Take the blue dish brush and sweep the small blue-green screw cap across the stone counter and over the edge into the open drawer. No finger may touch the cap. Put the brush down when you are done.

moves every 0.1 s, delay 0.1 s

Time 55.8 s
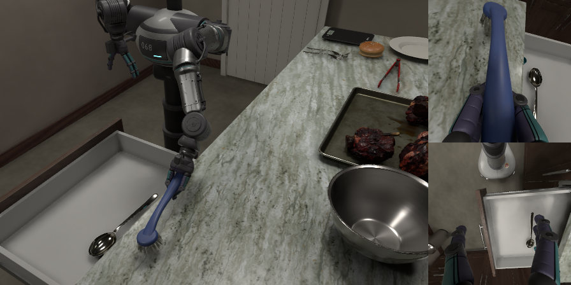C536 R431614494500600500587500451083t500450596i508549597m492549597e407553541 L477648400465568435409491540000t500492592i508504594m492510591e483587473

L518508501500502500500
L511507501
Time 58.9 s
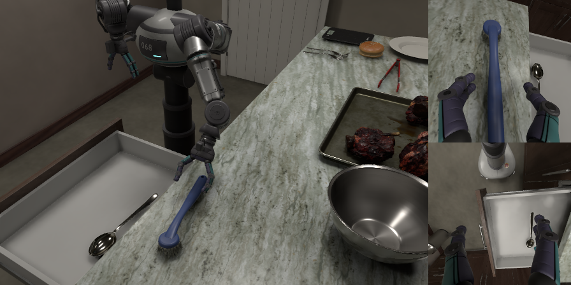C536 R431614494500600500587500451083t500450596i508549597m492549597e407553541 L486638406464568436409491541062t500537596i508464597m492464597e486576476

L504472520
L504476517
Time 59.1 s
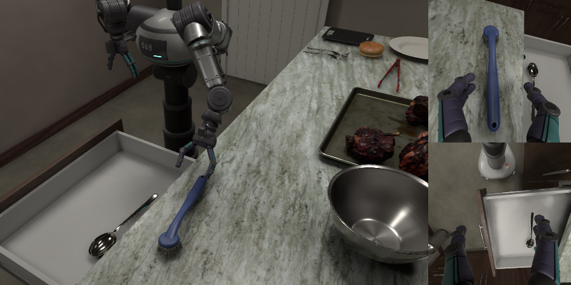C536 R431614494500600500587500451083t500450596i508549597m492549597e407553541 L487632411464568436409491541063t500538596i508463597m492464597e485570480

L503483512
L502490508
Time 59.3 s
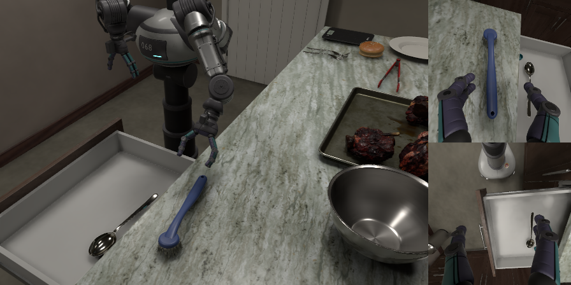C536 R431614494500600500587500451083t500450596i508549597m492549597e407553541 L488628414464568436409491541063t500538596i508463597m492464597e485566482

L501495504
hold
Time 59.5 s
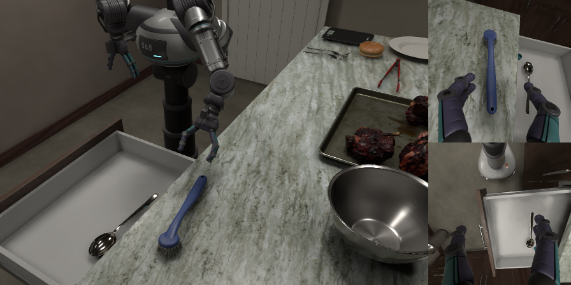C536 R431614494500600500587500451083t500450596i508549597m492549597e407553541 L488627415464568436409491541063t500538596i508463597m492464597e485565483

hold
hold
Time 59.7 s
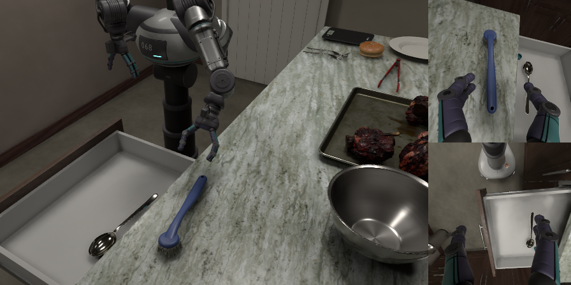C536 R431614494500600500587500451083t500450596i508549597m492549597e407553541 L488627415464568436409491541063t500538596i508463597m492464597e485565483

hold
hold
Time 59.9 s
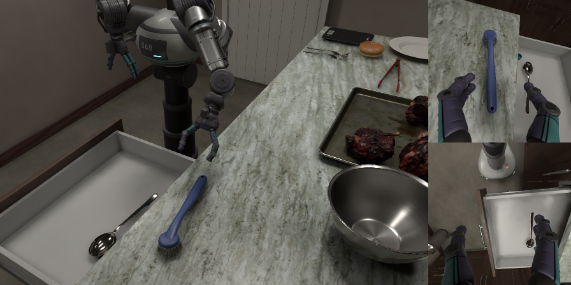C536 R431614494500600500587500451083t500450596i508549597m492549597e407553541 L488627415464568436409491541063t500538596i508463597m492464597e485565483

hold
hold
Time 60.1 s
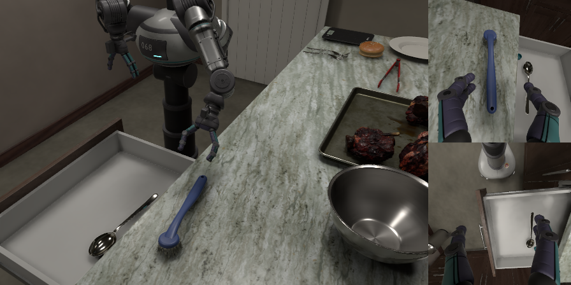C536 R431614494500600500587500451083t500450596i508549597m492549597e407553541 L488627415464568436409491541063t500538596i508463597m492464597e485565483

hold
hold
